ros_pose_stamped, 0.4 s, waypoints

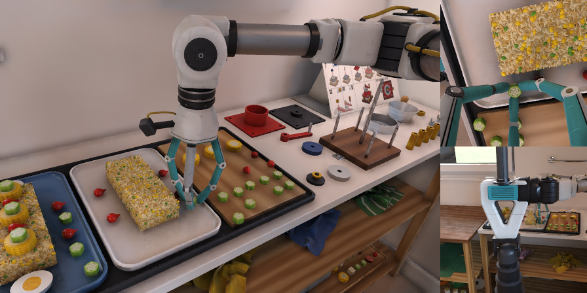R 500 -156 37, -1 0 -100, 68 -73 0, 16, tips 0 -13 200, 14 7 200, -12 8 200. Camera 112 162 458, 61 -60 -51, -66 -75 9
pose: {position: {x: 0.4995, y: -0.1561, z: 0.0366}, orientation: {x: 0.930, y: 0.367, z: -0.005, w: 0.001}}
gripper: {position: 0.0161}
thumb: {thumb_x: 0.0000, thumb_y: -0.0132, thumb_z: 0.1997}
index: {index_x: 0.0137, index_y: 0.0074, index_z: 0.1997}
middle: {middle_x: -0.0124, middle_y: 0.0076, middle_z: 0.1997}

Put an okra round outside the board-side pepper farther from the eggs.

pose: {position: {x: 0.5029, y: -0.1511, z: 0.0235}, orientation: {x: 0.929, y: 0.371, z: -0.001, w: -0.002}}
gripper: {position: 0.0011}
thumb: {thumb_x: 0.0000, thumb_y: -0.0109, thumb_z: 0.1989}
index: {index_x: 0.0088, index_y: 0.0064, index_z: 0.1978}
middle: {middle_x: -0.0094, middle_y: 0.0046, middle_z: 0.1978}
